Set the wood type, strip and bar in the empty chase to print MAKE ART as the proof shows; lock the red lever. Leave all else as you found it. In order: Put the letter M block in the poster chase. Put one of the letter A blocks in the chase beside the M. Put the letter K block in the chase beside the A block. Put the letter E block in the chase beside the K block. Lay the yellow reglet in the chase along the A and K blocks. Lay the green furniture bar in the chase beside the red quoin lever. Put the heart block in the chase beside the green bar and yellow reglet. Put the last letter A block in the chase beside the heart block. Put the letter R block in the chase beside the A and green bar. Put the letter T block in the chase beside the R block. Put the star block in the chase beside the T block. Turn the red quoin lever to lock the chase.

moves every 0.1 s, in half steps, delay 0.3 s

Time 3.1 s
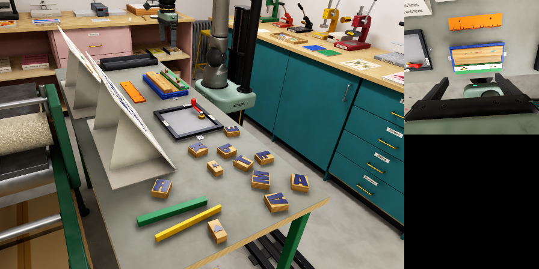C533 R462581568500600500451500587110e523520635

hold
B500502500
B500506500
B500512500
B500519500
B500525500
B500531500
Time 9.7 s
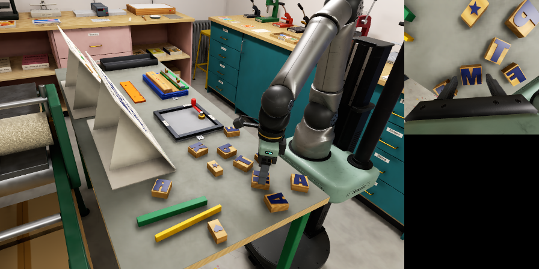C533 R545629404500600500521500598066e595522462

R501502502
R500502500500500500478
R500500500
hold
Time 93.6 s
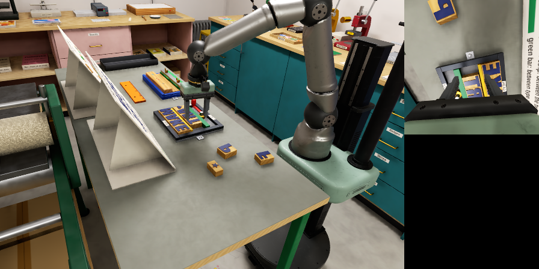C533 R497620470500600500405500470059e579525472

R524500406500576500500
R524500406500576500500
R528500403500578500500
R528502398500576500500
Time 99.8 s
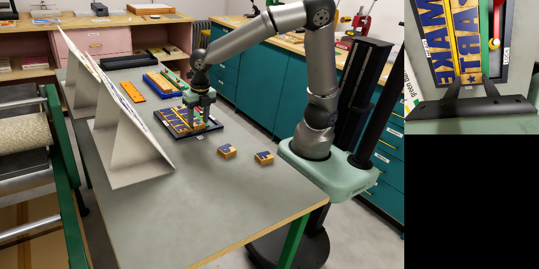C533 R499628472500600500587500549050e578527463

hold
hold
R500500500500500500510
R500500500500500500504
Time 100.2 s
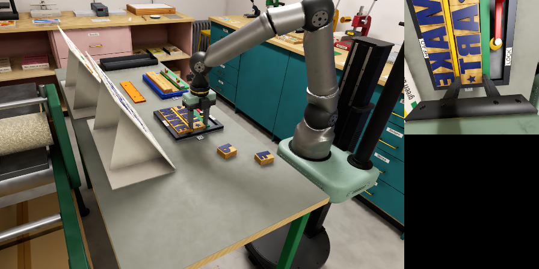C533 R499629472500600500587500549050e578527463

hold
R500500500
R503490501
R502478499
R504466513500500500496
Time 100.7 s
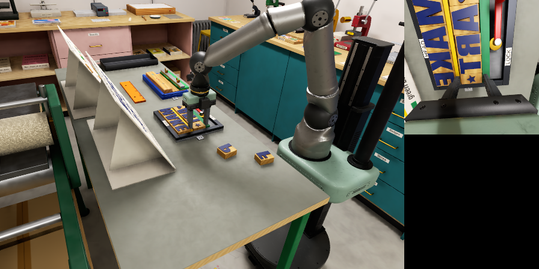C533 R499629472500600500587500549053e578527463

R511454541
R512458572500500500486
R508478598
R494494611
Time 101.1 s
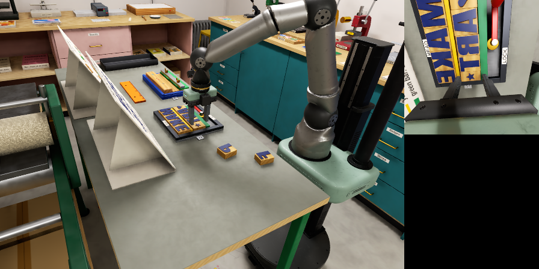C533 R500623474500600500587500549050e582525466

R478500614
R467508599
R466520576
R475526546
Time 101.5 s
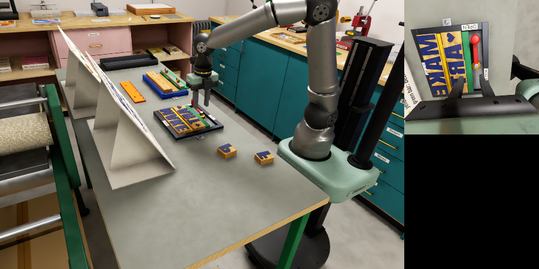C533 R500619496500600500587500549036e578526471

R489530518
R499524503
R500512500
R499504498500500500474
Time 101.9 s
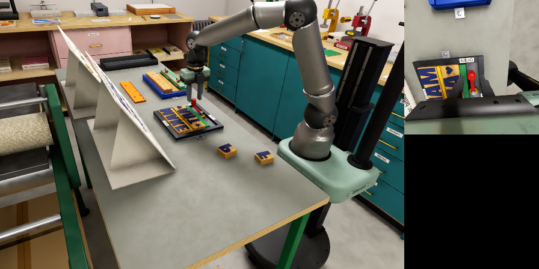C533 R494622510500600500587500549036e569530473

hold
R500500500
hold
hold
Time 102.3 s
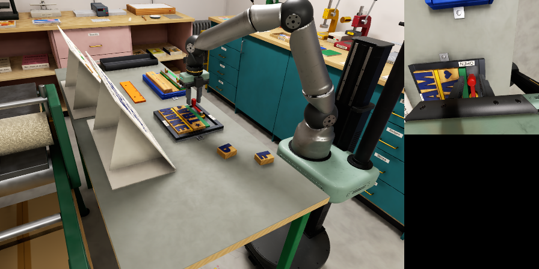C533 R494626511500600500587500549019e567531473

hold
R508500504500516500500
R517500507500532500500
R521500508500540500500
R523500507500538500500
R523500505500538500500
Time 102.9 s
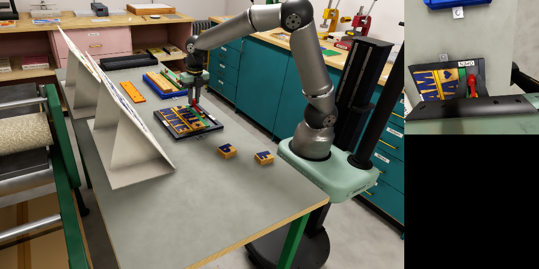C533 R495626511500600500591500542019e568530472

R525500505500538500500
R524500503500538500500
R525500500500538500500
R525500498500538500500
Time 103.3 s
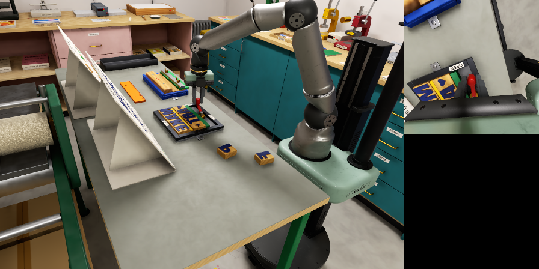C533 R499626512500600500599500514019e571529471

R524500496500536500500
R525500494500536500500
R525500494500538500500
R525500492500538500500
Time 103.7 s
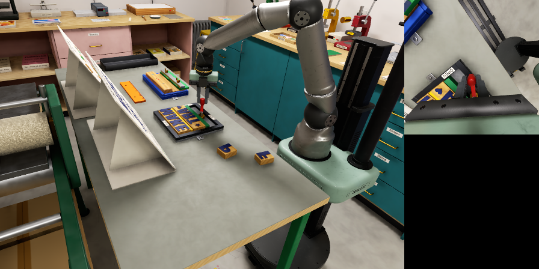C533 R504626513500600500599500485019e574528470

R524500490500536500500
R522500489498536501500
R521500487498536501500
R520500485500536500500
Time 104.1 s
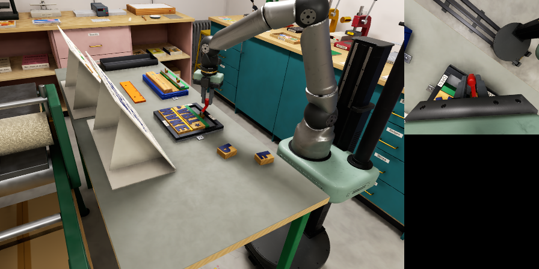C533 R509626511500600500591500458019e578526469

R520500483500536500500
R519500481500536500500
R517500480500536500500e520494491
R516500478500536500500e518496492
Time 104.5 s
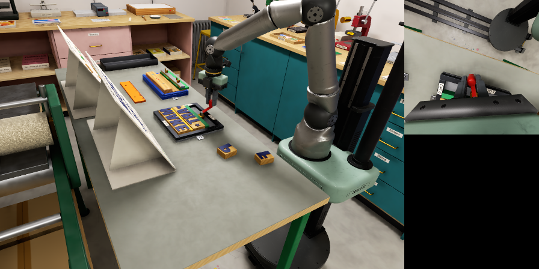C533 R513626509500600500575500434019e582525469

R514500479500534500500e520494496
R511500482500526500500
R506500487500516500500
R503500491500508500500
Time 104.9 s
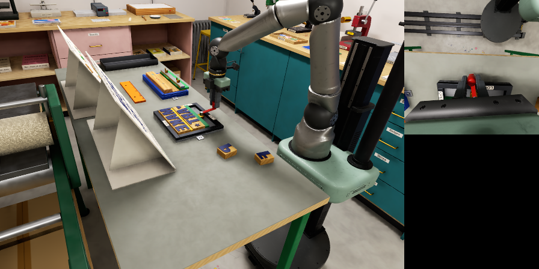C533 R516626506500600500556500417019e585524467

hold
hold
R504500492498500501516
hold
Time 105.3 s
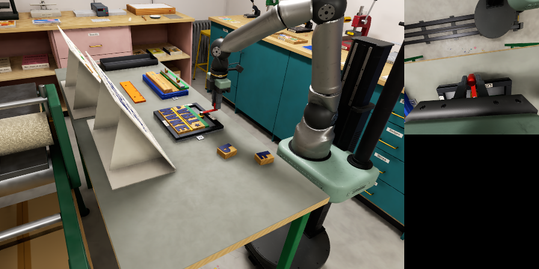C533 R517626504500600501544500410019e587523467

hold
hold
R498498501
R499490503
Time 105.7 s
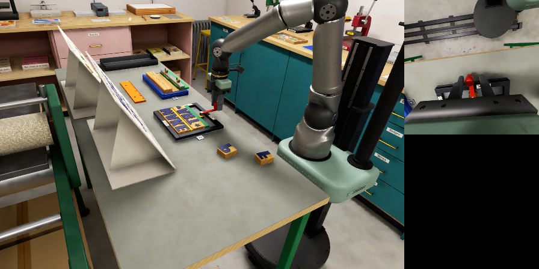C533 R517626503500600500544500410035e588523467

R501480502500500500514
R502464499
R499448498500500500540
R500428500500500500540
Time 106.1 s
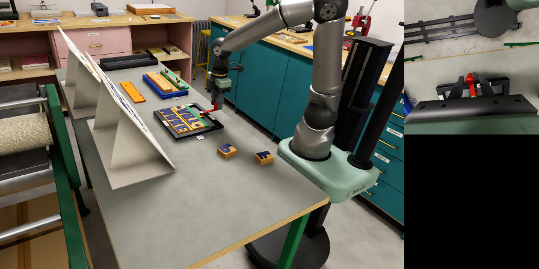C533 R517623503500600500544500410049e589523468

R500418500500500500531
R501426502
R500442500
R500460500
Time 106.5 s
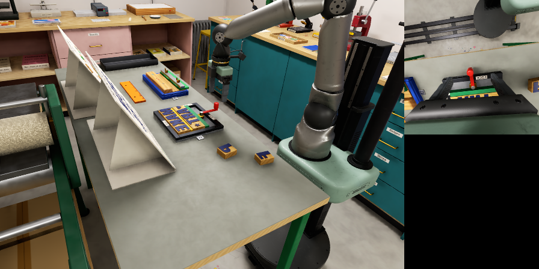C533 R517608503499600500544500410110e599520476

R500474500
R500488500
hold
hold
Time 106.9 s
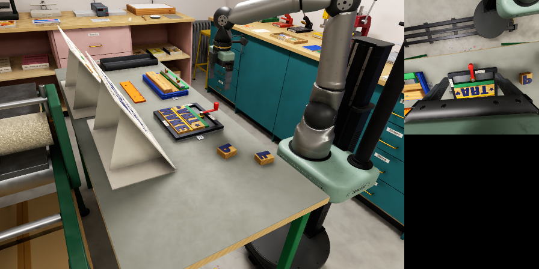C533 R517599503499600500544500410110e603520480

hold
hold
hold
hold
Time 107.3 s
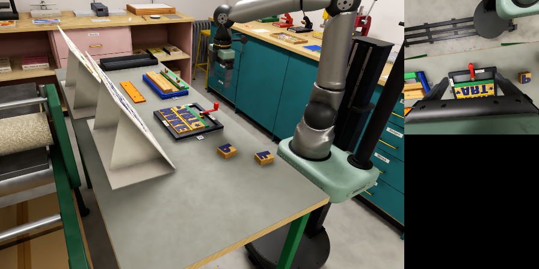C533 R517598503499600500544500410110e603520480

hold
hold
hold
hold
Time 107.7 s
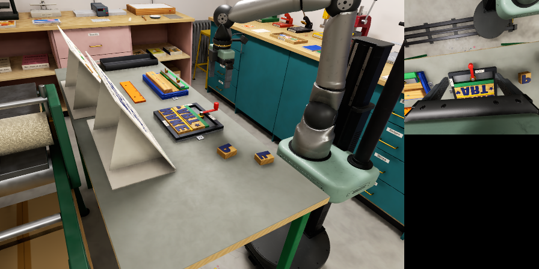C533 R517598503499600500544500410110e603520480

done
